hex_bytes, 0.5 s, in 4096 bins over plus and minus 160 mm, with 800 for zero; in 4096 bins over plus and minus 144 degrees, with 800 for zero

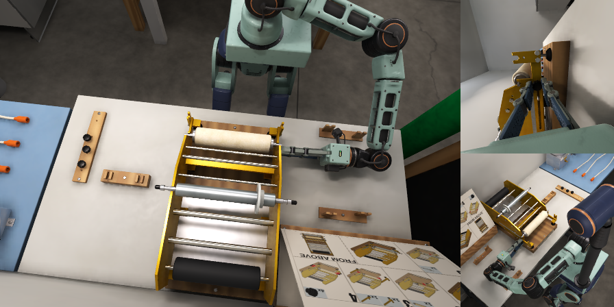R 183 793 284, -100 1 9, 2 98 20, 22. Base. Camera 871, 1 94 33, 100 -1 0

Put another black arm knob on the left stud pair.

7F47FC7F4800800803BA9800800800
